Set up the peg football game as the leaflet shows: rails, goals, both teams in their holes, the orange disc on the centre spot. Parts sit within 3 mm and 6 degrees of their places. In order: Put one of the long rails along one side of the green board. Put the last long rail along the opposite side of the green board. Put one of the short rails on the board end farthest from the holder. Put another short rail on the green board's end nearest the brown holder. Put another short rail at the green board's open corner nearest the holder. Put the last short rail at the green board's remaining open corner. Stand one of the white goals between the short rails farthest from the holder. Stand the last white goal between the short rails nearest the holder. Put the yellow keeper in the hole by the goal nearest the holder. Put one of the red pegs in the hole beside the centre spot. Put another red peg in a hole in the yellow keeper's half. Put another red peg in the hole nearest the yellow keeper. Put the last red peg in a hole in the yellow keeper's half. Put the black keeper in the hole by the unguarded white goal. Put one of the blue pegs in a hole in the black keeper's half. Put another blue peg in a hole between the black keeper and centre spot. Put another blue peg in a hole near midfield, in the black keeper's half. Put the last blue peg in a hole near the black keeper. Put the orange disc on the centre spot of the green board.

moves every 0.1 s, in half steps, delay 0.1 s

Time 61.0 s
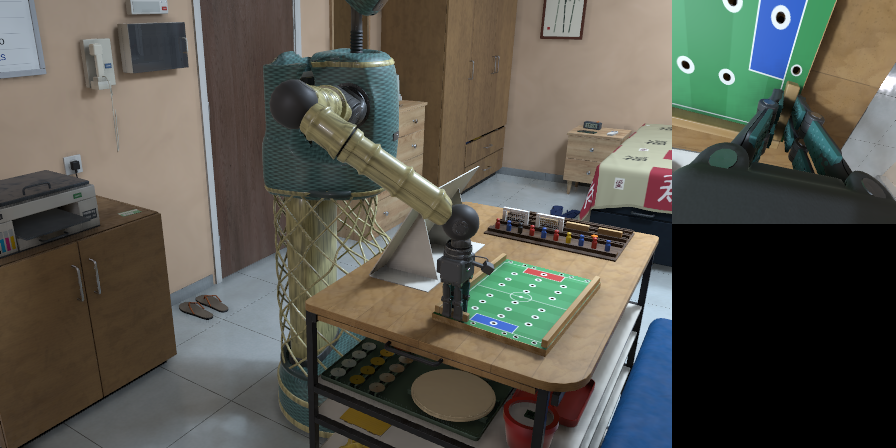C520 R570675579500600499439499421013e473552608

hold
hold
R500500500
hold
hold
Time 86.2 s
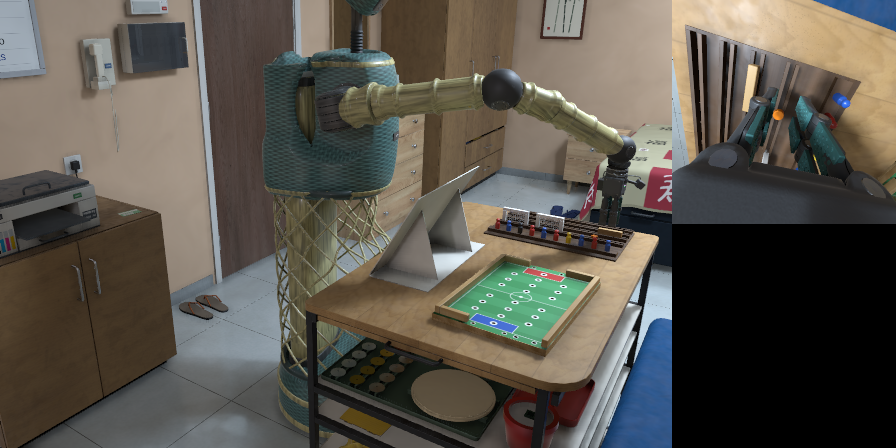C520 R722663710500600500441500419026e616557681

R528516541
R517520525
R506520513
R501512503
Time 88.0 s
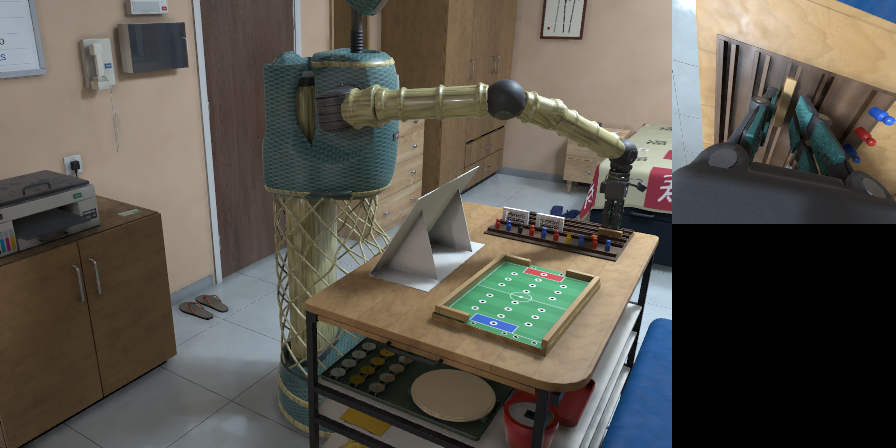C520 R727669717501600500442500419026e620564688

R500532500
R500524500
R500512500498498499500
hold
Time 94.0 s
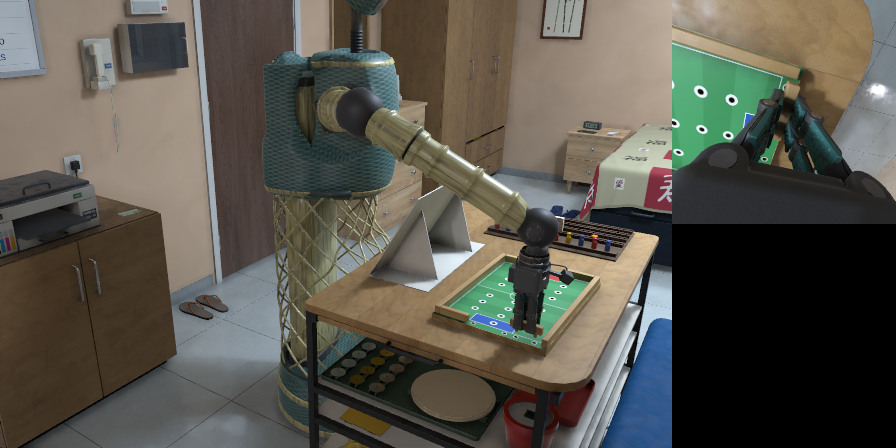C520 R606669551500600499439499421013e512557605

hold
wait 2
R501496503
hold
hold
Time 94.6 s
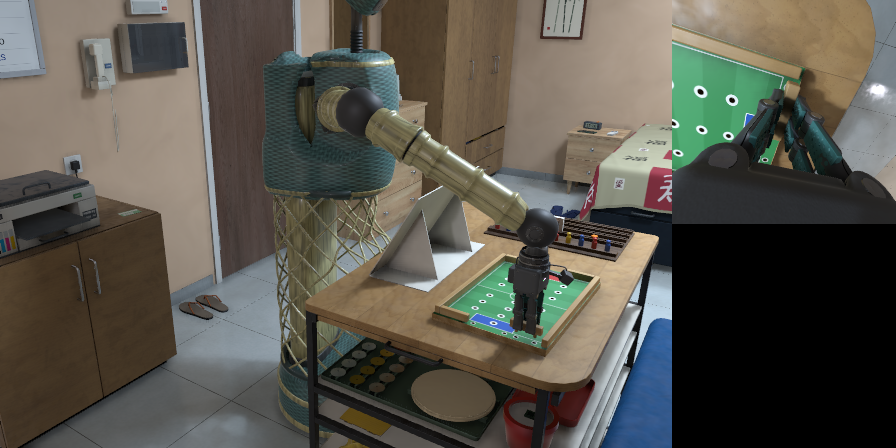C520 R606669552500600499439499421013e512557605

R499498502
hold
hold
R501500503
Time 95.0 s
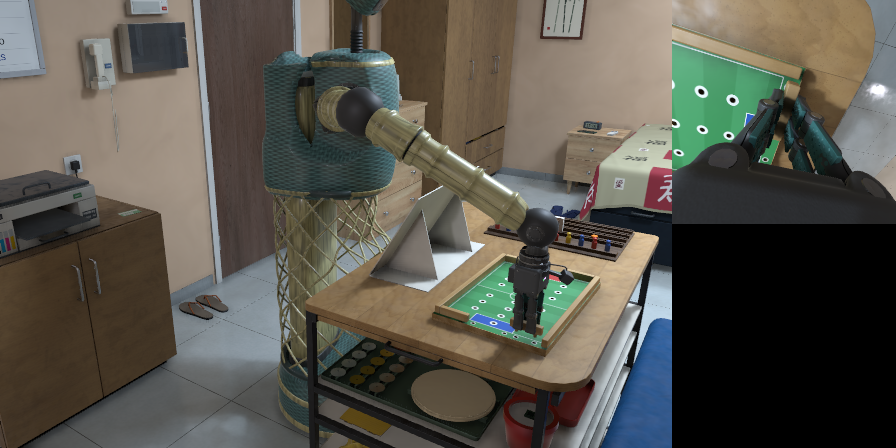C520 R606669552500600499439499421013e512557605

R501504503
R499508502
R499510502
R499510502
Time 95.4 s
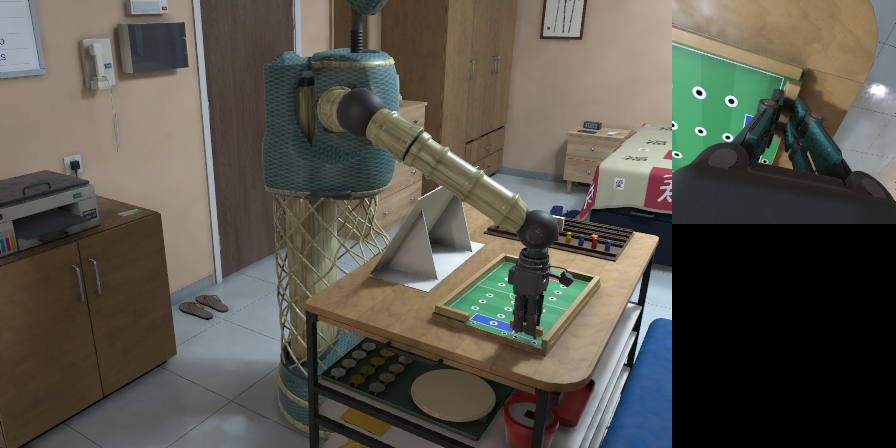C520 R606671552500600499439499421013e512558605

R499510502
R499510502
R499510502
R501510503
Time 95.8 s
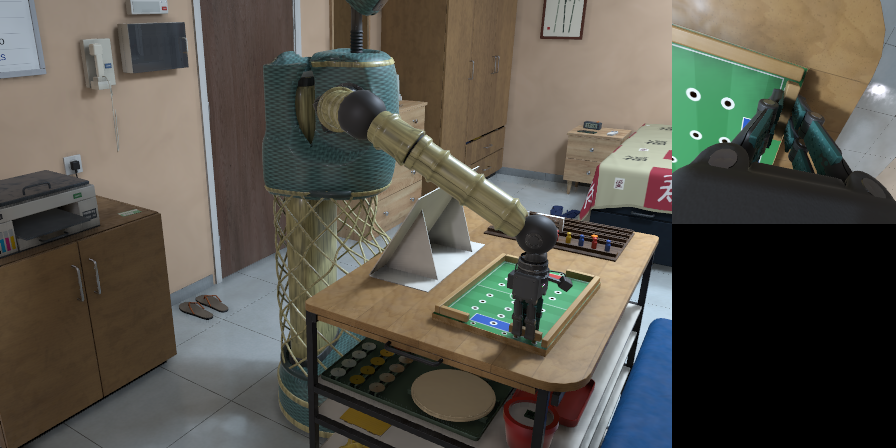C520 R606673552500600499439499421013e513559605

R499510502
R499508502
R499506502
hold
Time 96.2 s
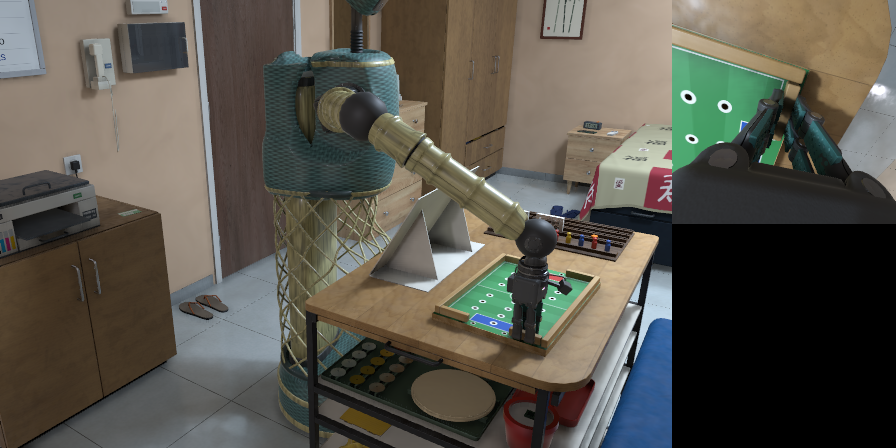C520 R606675552500600499439499421013e514560605

hold
R499498502502500501513
hold
hold
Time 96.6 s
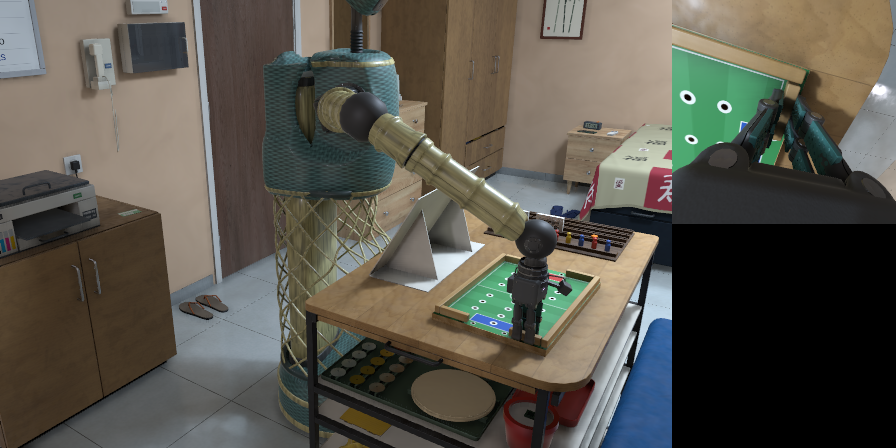C520 R606676552500600500439500420026e514560605

hold
hold
R502480507
R504460514
R510452539
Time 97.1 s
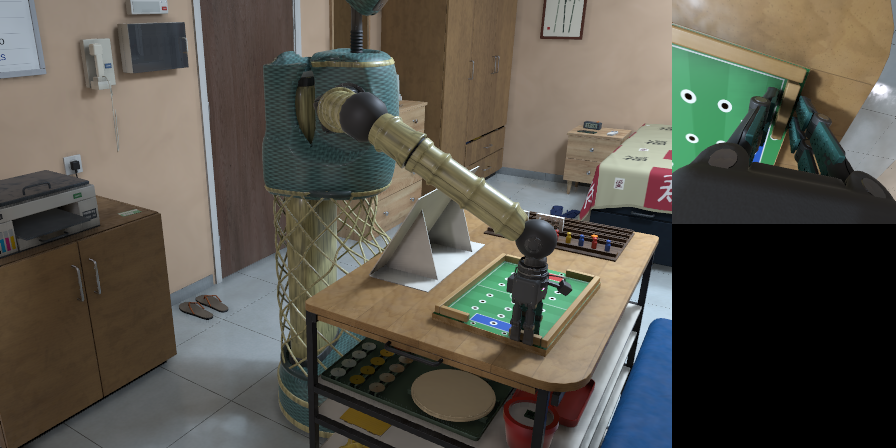C520 R606673552500600500439500421026e512558605

R518458570
R525466593
R527474607
R527478611
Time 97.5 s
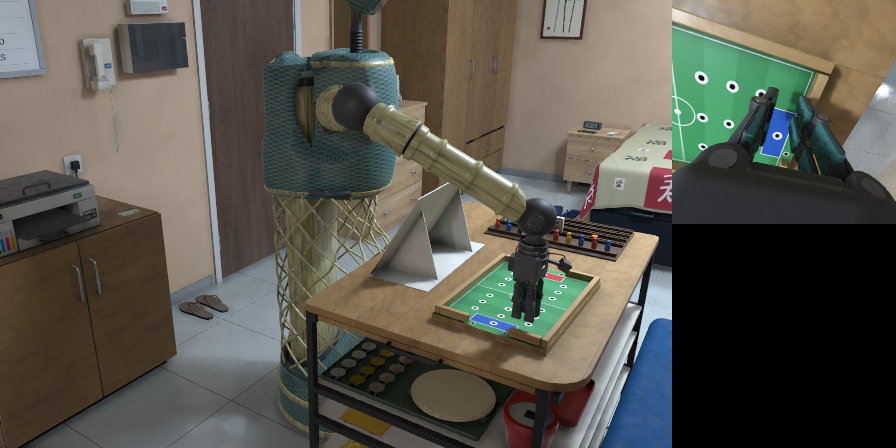C520 R610665567500600499439500421026e509551606

R529482612
R529486612
R528488609502498501500
R527490607
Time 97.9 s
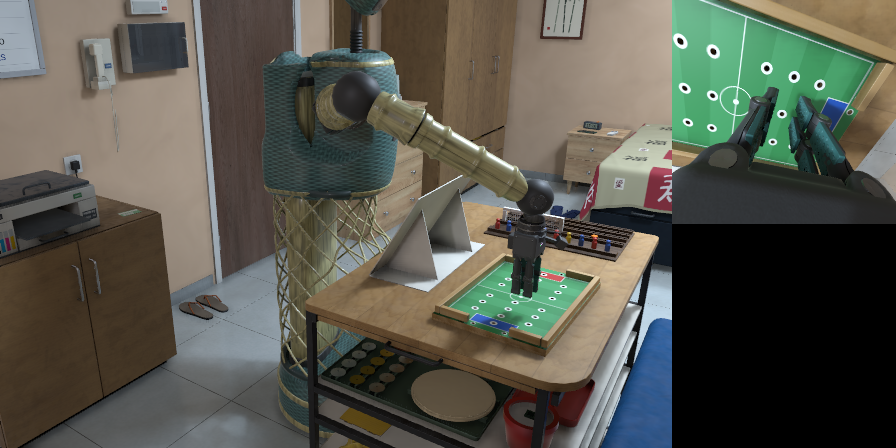C520 R616662591500600499439499420026e512546607

R525492606
R527492607
R529492607
R530492610
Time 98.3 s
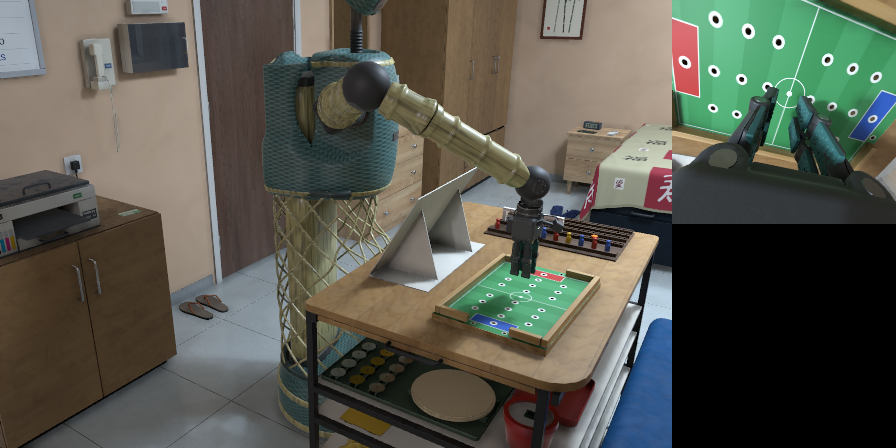C520 R622660614500600499440500420026e519540610

R528492609
R526492608500498500500
R527492607
R528492609
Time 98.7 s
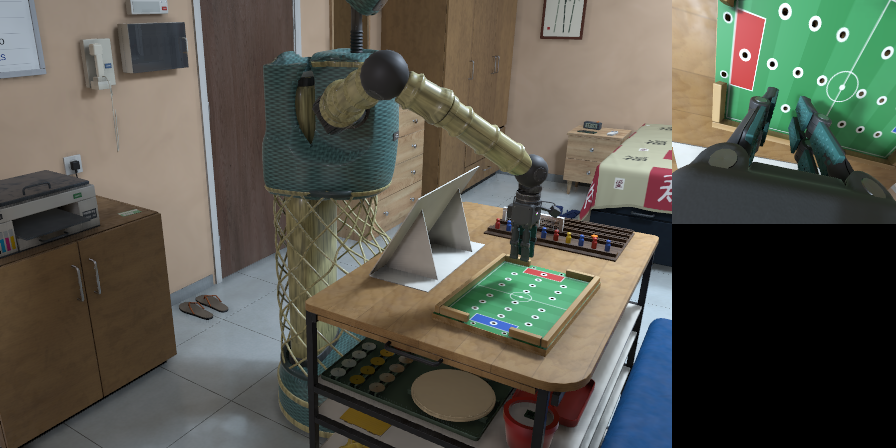C520 R628658637500600499441499420026e531534614

R528492609
R528490609
R529490607
R527492607
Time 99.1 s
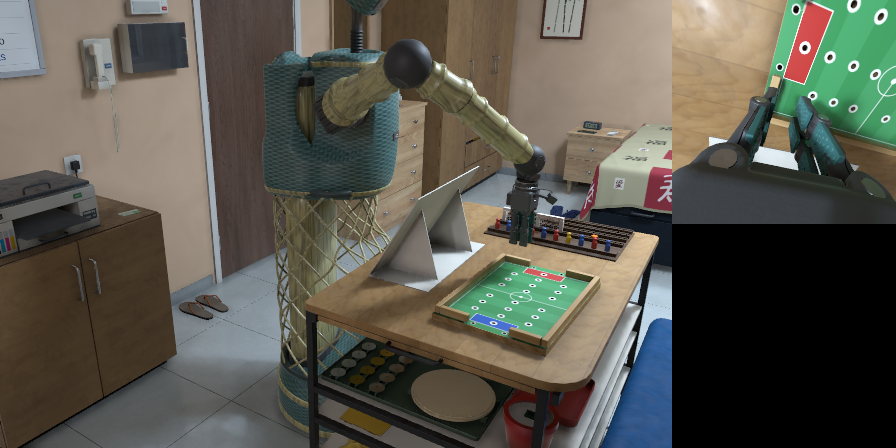C520 R634657661500600499441499419026e546529622

R529492607
R528492609502498501500
R529492607
R527494605
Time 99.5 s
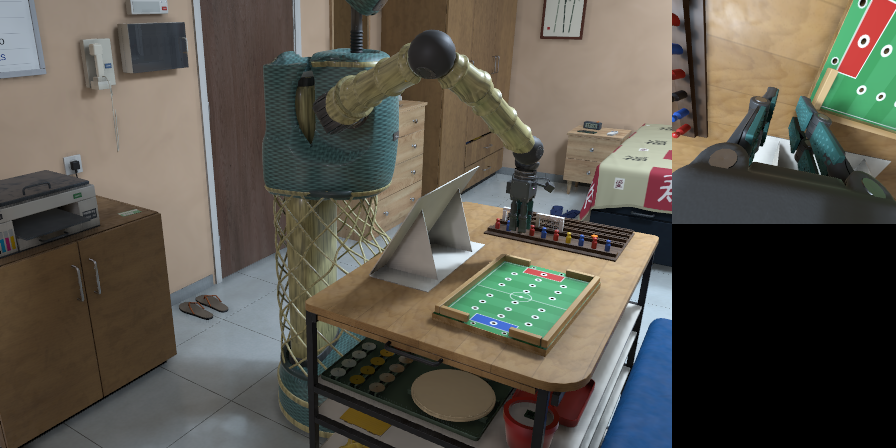C520 R640655684500600499441500419026e562525632

R527492607
R528494609
R528494609
R529496607
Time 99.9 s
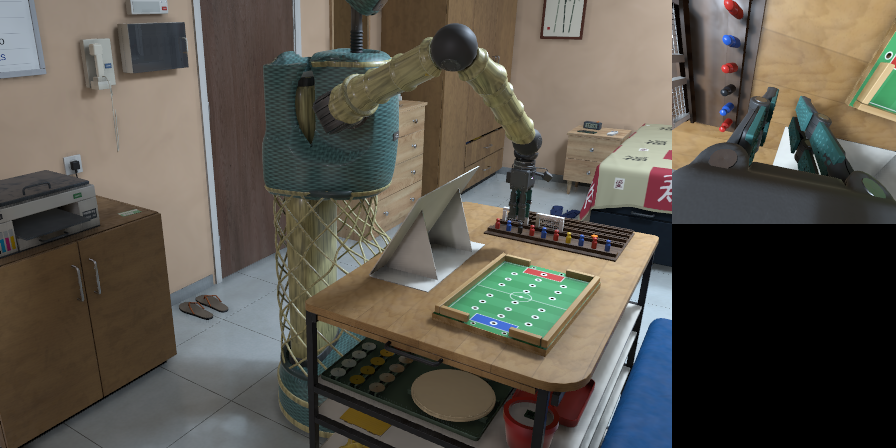C520 R646654708500600500441500419026e578522645

R529498605
R527500605501498498500
R526502604
R525506600
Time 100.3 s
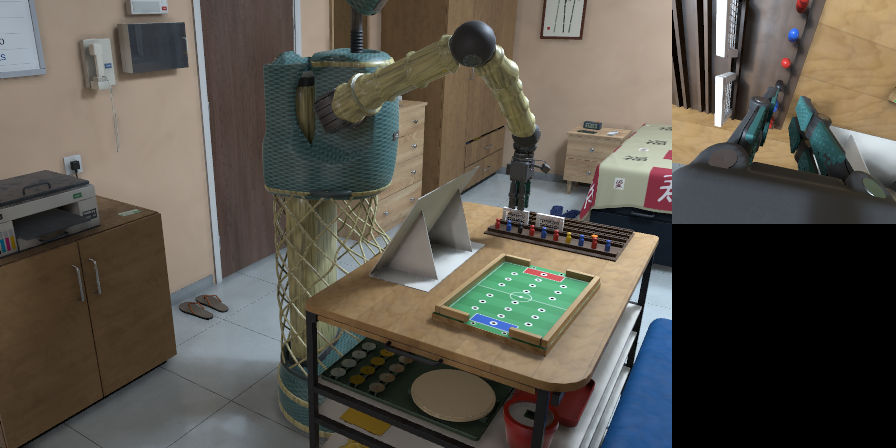C520 R652654731501600500442500419026e592522661

R524510589
R518514570
R513518553
R507522534
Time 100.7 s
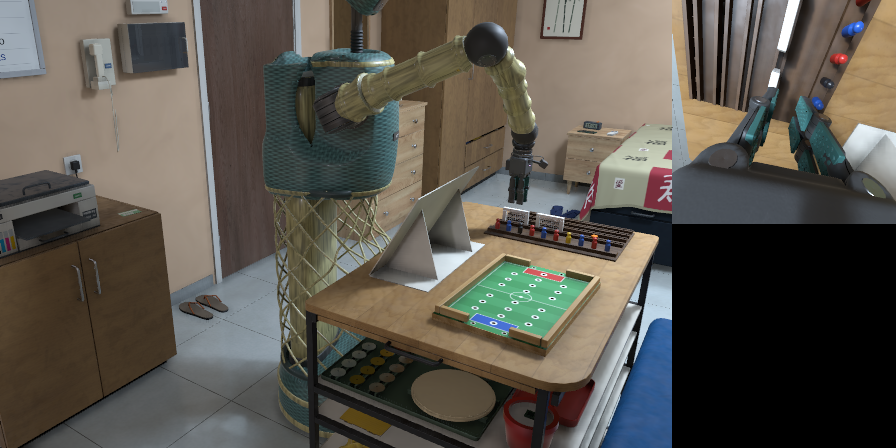C520 R657656748501600500442500419026e601525673

R505522516
R502514505
hold
R498500499
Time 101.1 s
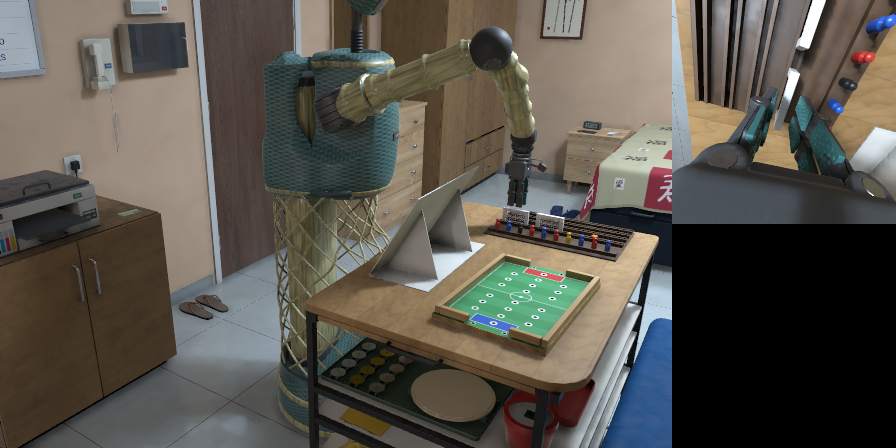C520 R658660752501600500442500419026e604527675

hold
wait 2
R500500500
R501500498
hold
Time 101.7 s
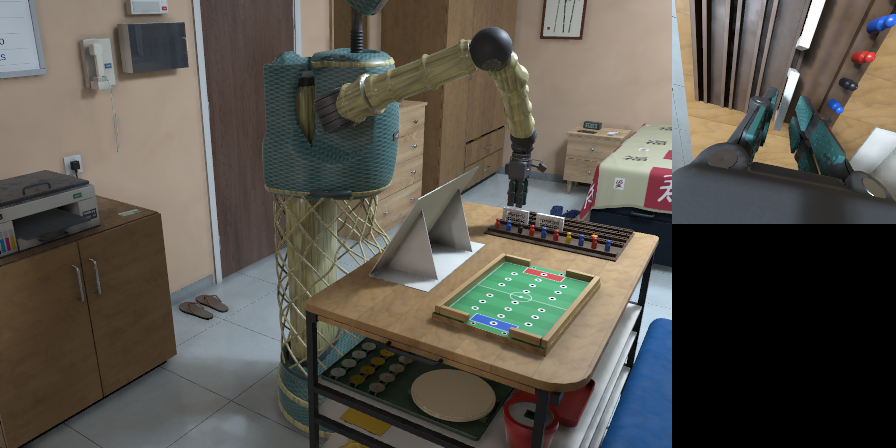C520 R658660752501600500442501418026e603527674

hold
hold
R499520502
R500540500
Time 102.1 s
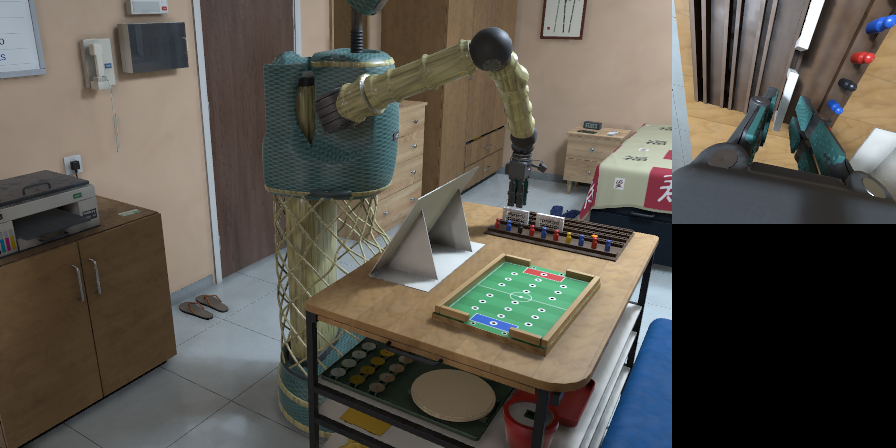C520 R658662751501600500442501419026e604527675

R500544500
R501534498
R498520499
R499508502
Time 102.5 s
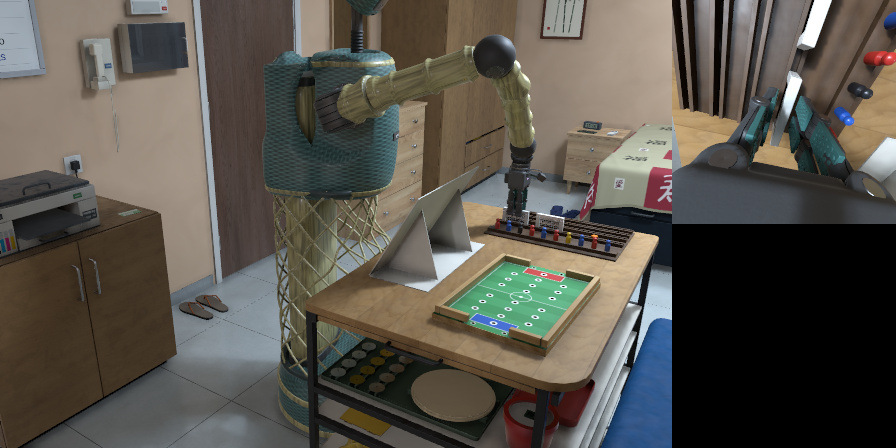C520 R658669751501600500442500419026e607532676

hold
hold
R500500500500500500474
hold
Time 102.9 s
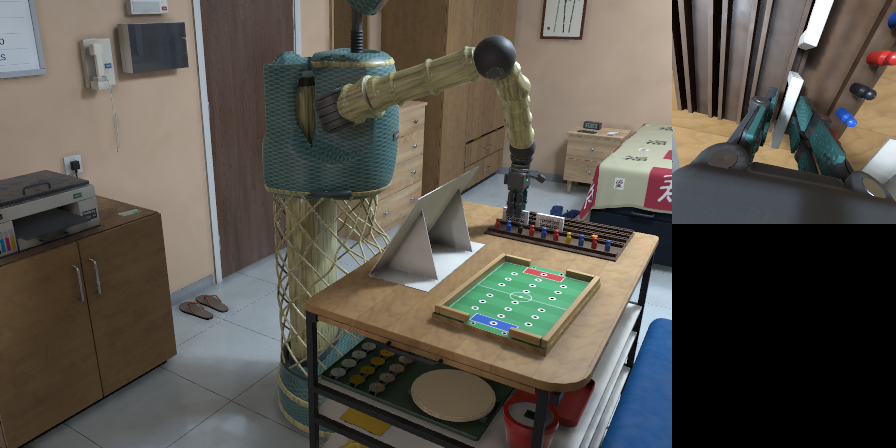C520 R658670751501600500442501418020e607532676

hold
hold
R500496500
R500480500
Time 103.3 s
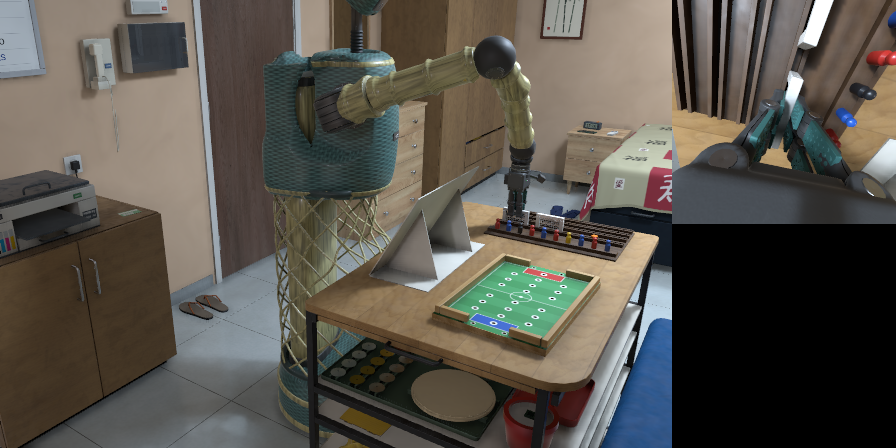C520 R658669751501600500442501419010e607532676

R499462496
R495448477
R488442454
R484450425
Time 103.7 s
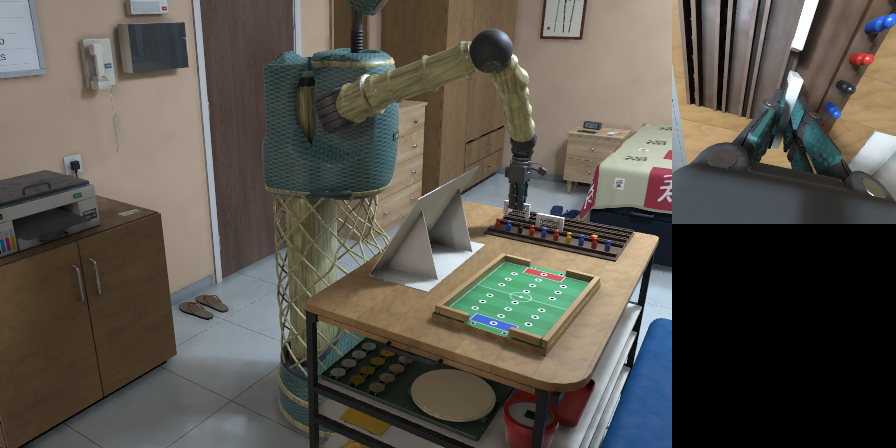C520 R657659746501600500442501419010e601526671

R479464402
R475476394
R475484394
R475488394497502501500
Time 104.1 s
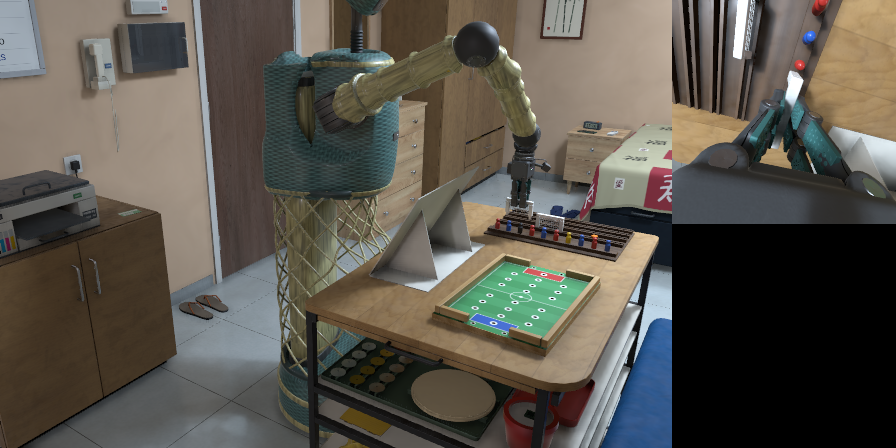C520 R652653724501600501442501419010e586522654

R473492393
R471494393
R471496393
R469498392
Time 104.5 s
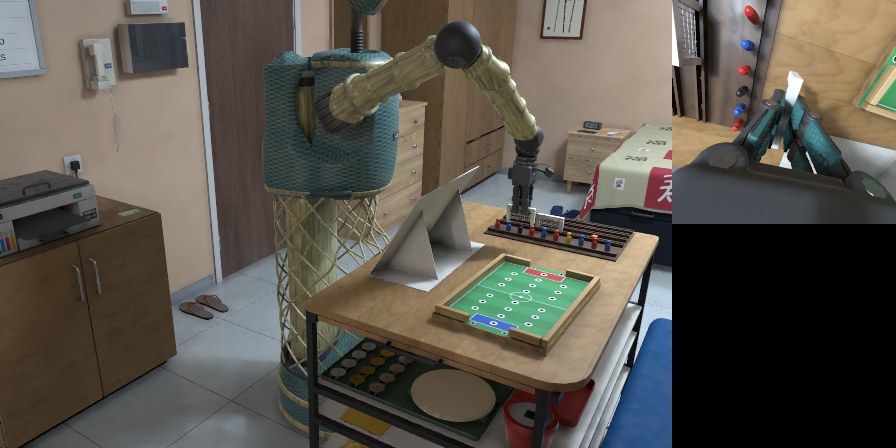C520 R646652701501600500441500419010e571522639

R469500394
R467500393
R467500393
R464500395499502502500e420522449
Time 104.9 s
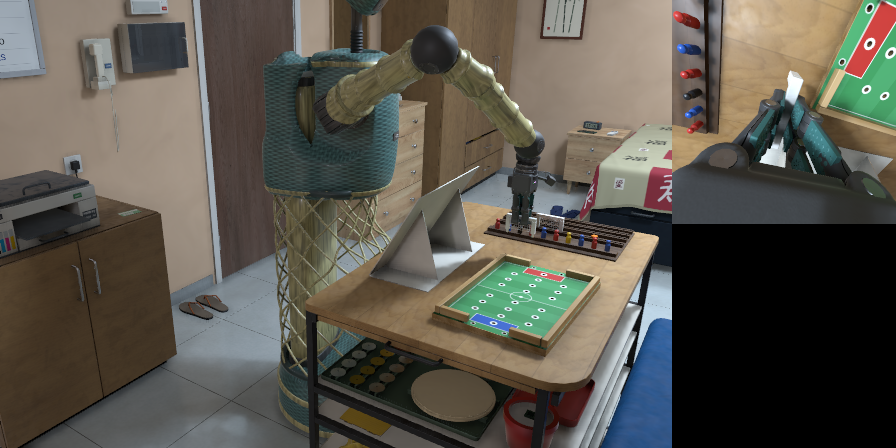C520 R639652677501600500441500419010e554524627

R464500395
R462500396
R461500398
R461500398
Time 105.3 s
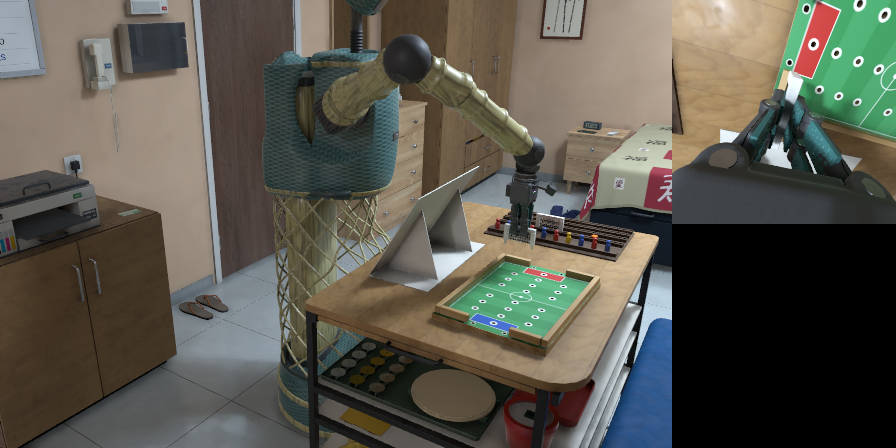C520 R630652654500600500441500420010e536529618

R461500398
R459502397
R457502396
R457500398
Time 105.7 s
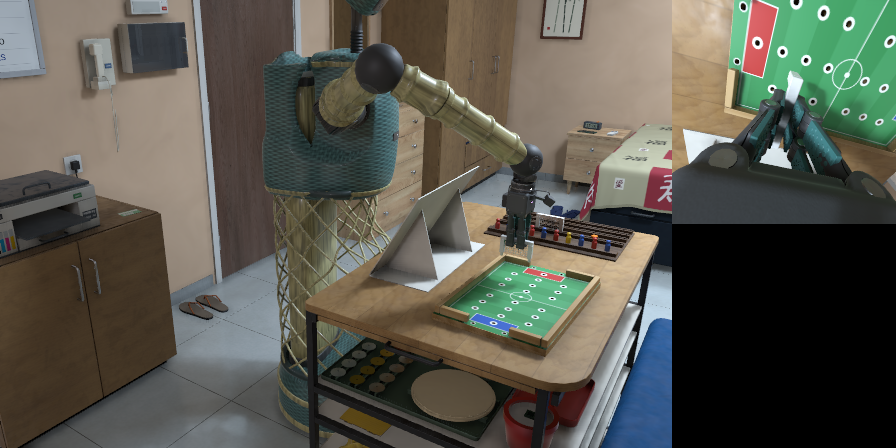C520 R621653631500600500441500420010e519534612

R454500400498502499500
R455498402
R457500405
R457502409
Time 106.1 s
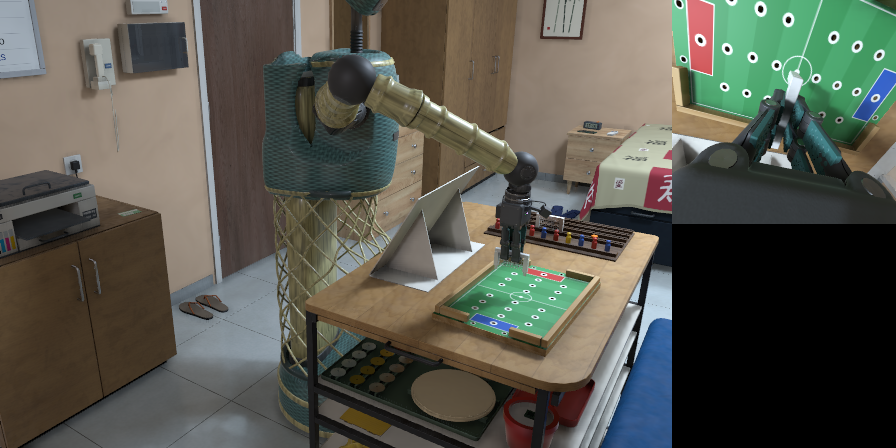C520 R611653609500600500440500420010e504540608

R460504414
R460504419
R461504423
R463504430
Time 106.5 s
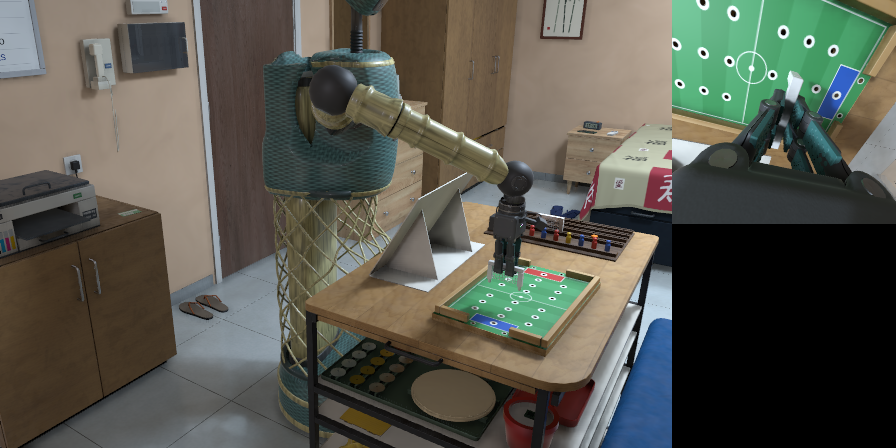C520 R602654591500600499440500420010e494546607

R466506438
R468508440
R470508445
R473510450
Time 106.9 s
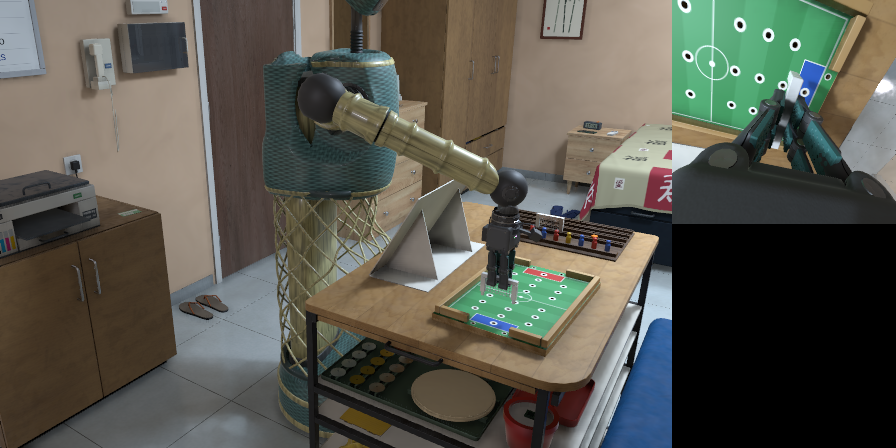C520 R595656578500600499440499420010e488550606

R475512455
R479512463
R480514466
R484516473500502500500
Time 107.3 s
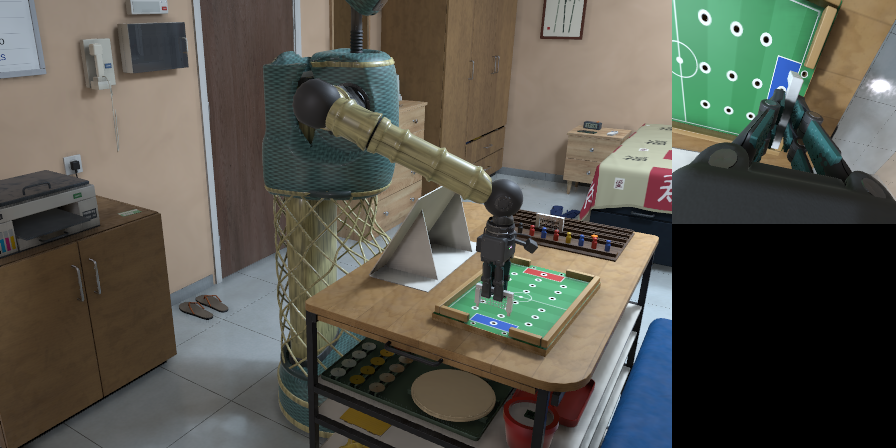C520 R590659568500600499440499420010e486552606

R488518481
R493518489
R495516496
R499512502
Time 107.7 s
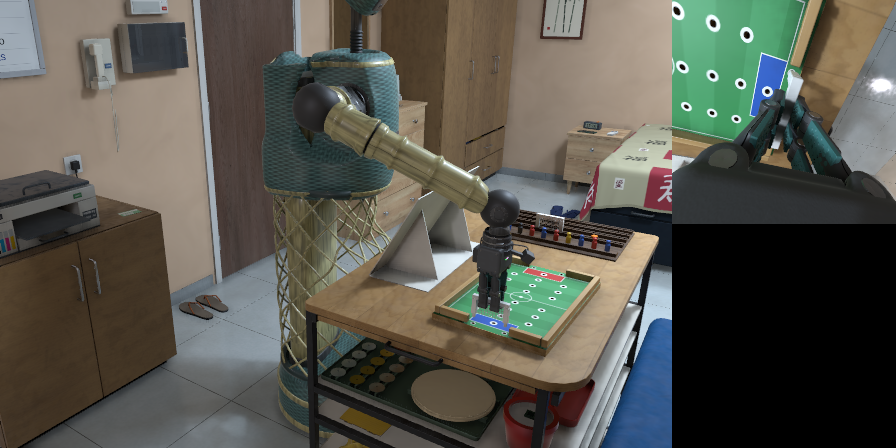C520 R588663565500600500439499421010e487554605

R501508503
hold
hold
hold
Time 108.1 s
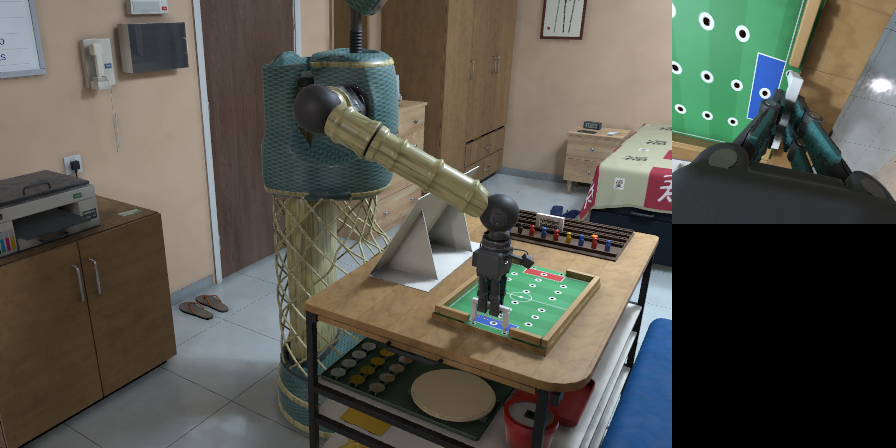C520 R588665565500600499439499421010e487554605

R501498504
hold
hold
R501498504
R500498506
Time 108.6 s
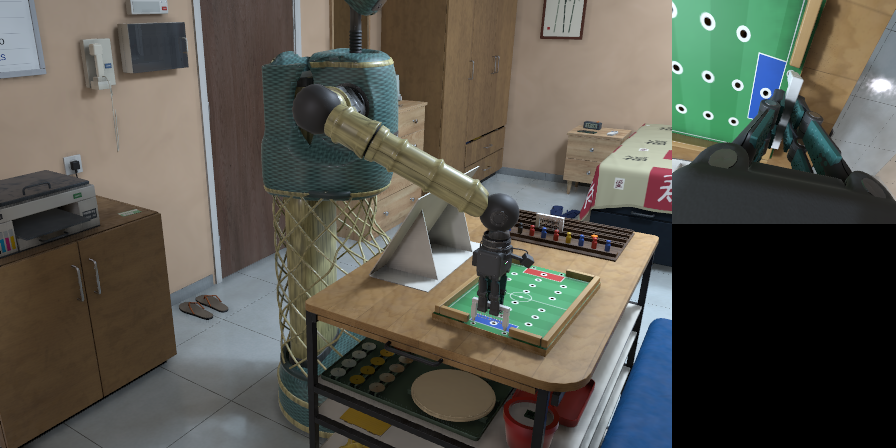C520 R588664565500600499439499421010e487554605

hold
hold
hold
R500502500
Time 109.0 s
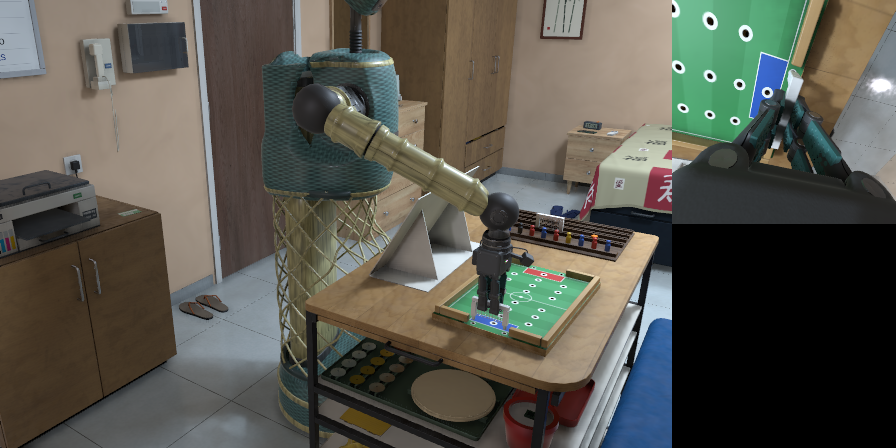C520 R588664566500600499439499421010e487554605

R500504500
R500508500
R500508500
R498510499
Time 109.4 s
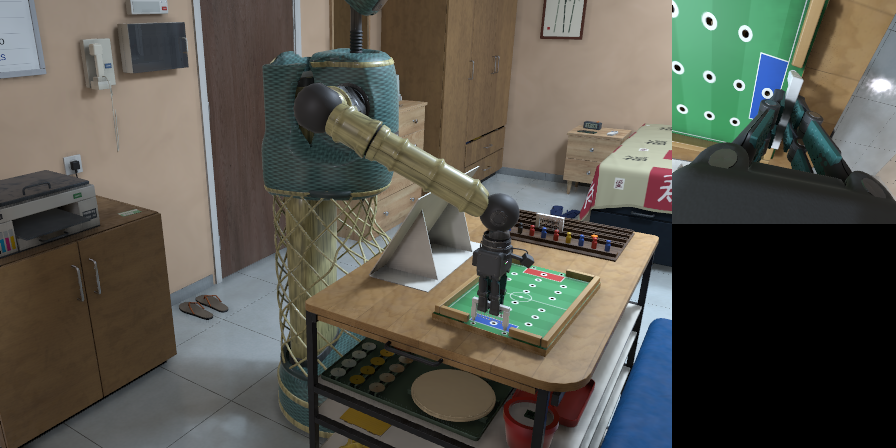C520 R588665566500600499439499421010e488554605

R498510499
R499512502
R499510502
R500510500
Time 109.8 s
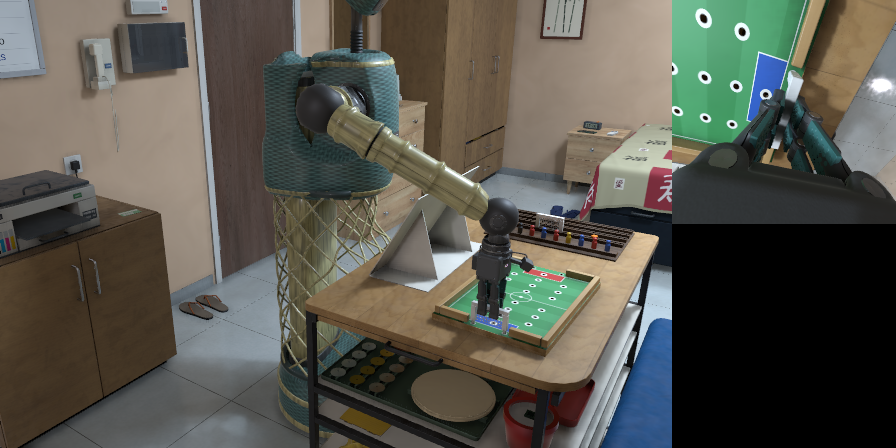C520 R588668565500600499439499421010e489555605

R500508500
R501504503
hold
hold
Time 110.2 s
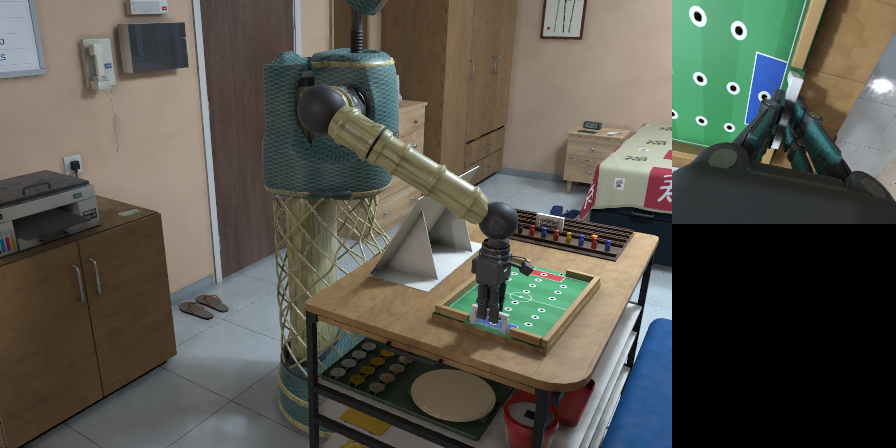C520 R588669565500600499439499421010e489555605

R501498503500500500513
hold
hold
R499498502
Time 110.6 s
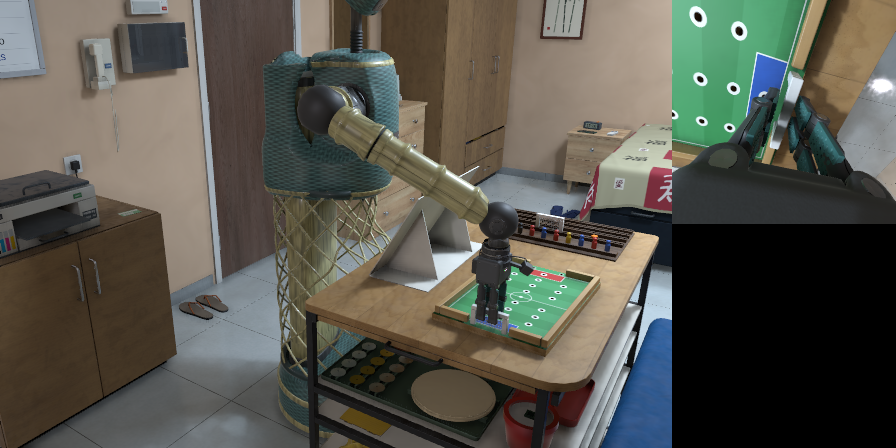C520 R588669565500600499439500421024e489555605

R499492502
R501472504
R506450515
R520444539
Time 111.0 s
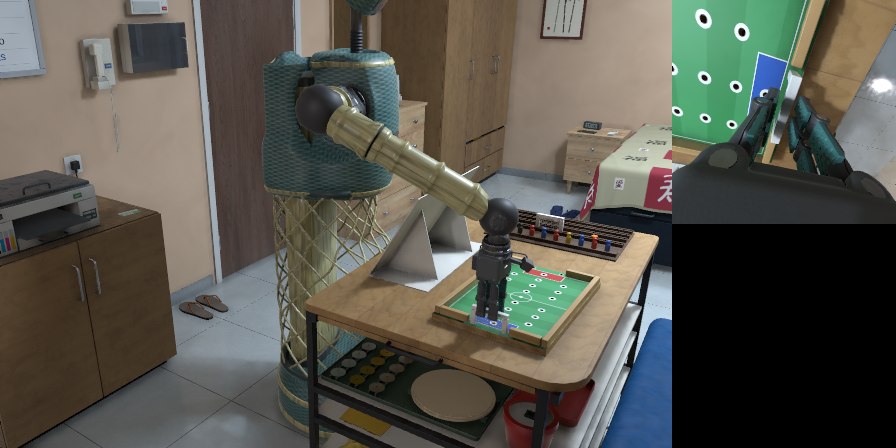C520 R589664566500600499439500421024e487554605

R535450565
R547462586499498502500
R553472597
R556480602e539478503
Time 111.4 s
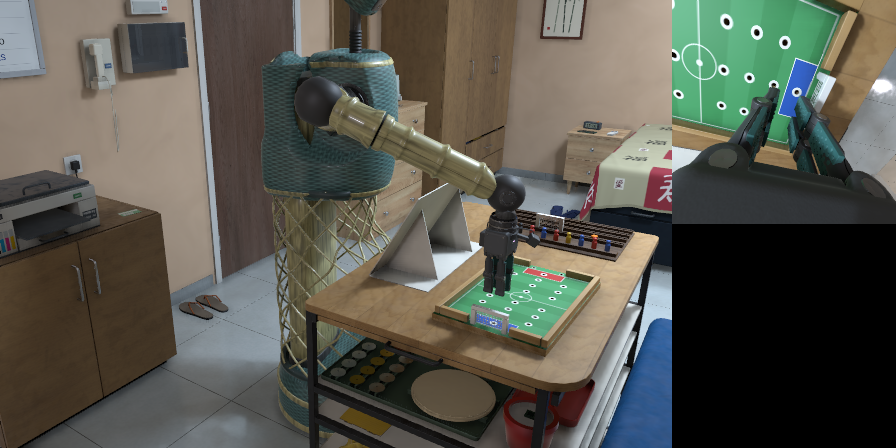C520 R597656582500600499440499420024e491547606

R555484604
R554490601
R555492599
R555496597
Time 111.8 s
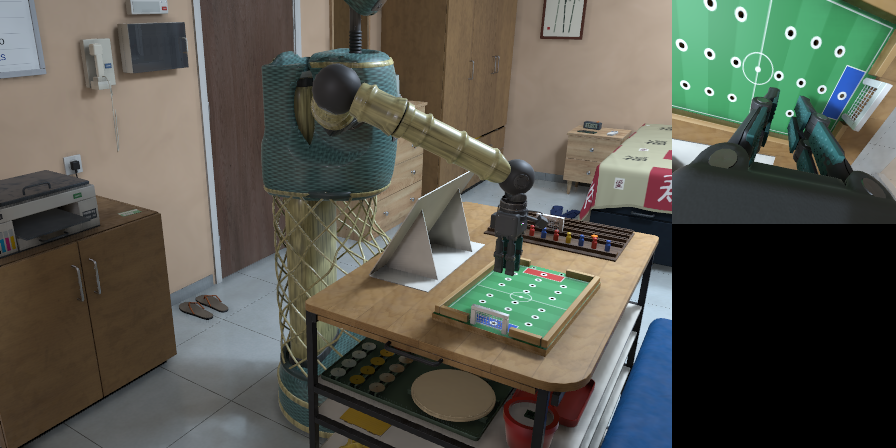C520 R609653604500600498440499420024e502541608

R553498597
R551502592
R550502589503498499500
R551502592
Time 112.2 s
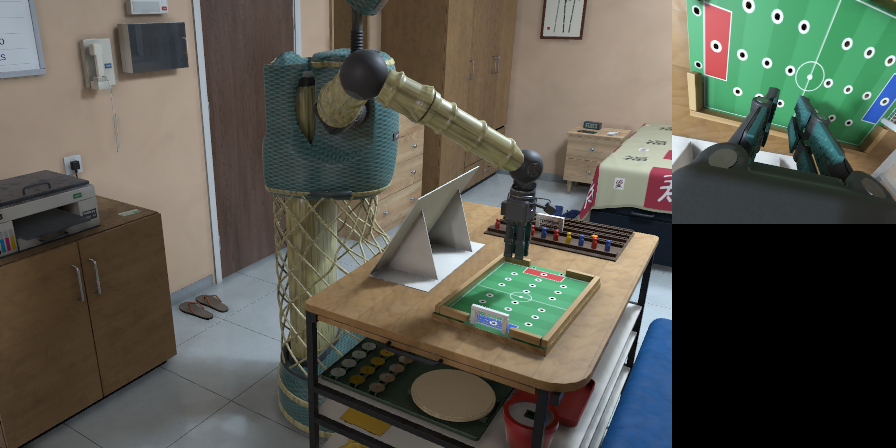C520 R621653624500600499440499420024e518535611

R555498599
R555496599
R555496599
R552500596
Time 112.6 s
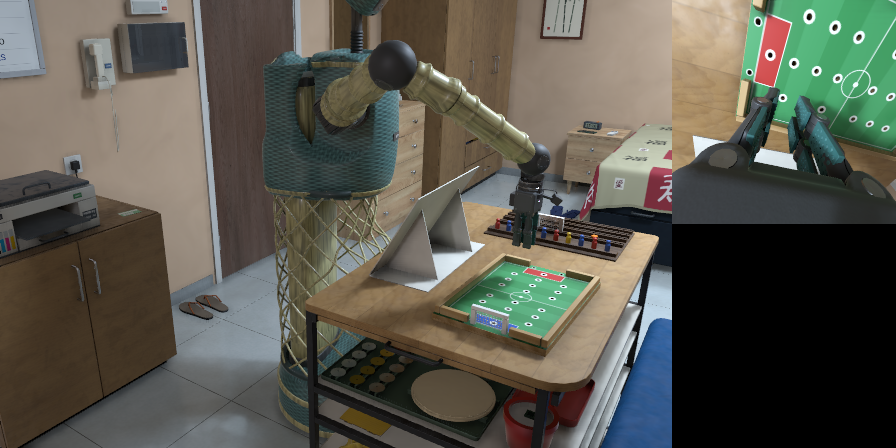C520 R633653646500600499441499420024e536530617

R552500594
R554498595
R555498597e578494537
R555498599501498498500
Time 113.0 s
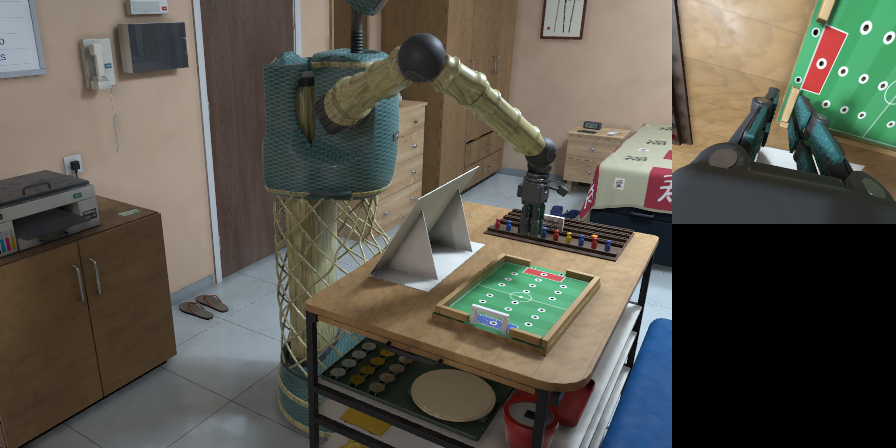C520 R645653667500600499441499420024e554527626

R553500597
R553500597
R553500597500500500500
R555498597
